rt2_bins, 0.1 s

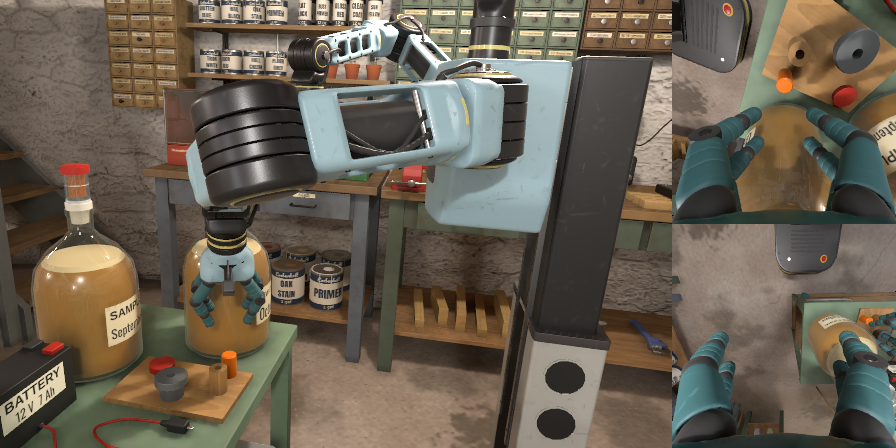R 379 -161 329, 0 0 -100, 0 100 0, 112, tips 19 -66 131, 19 66 131, -19 66 131, -19 -66 131. L 433 123 121, 11 -25 -96, 91 42 0, 45, tips 19 31 131, 19 -31 131, -19 -31 131, -19 31 131. Base. Camera 123 810 487, 18 -95 -27, -98 -20 4

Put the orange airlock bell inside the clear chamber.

0 128 128 128 128 128 128 0 128 128 128 128 128 128 128 128 128 128 128 128 128 128 123 128 128 128 150 128 128 128 128 128 128 128 128 128 128 128 128 128 128 128
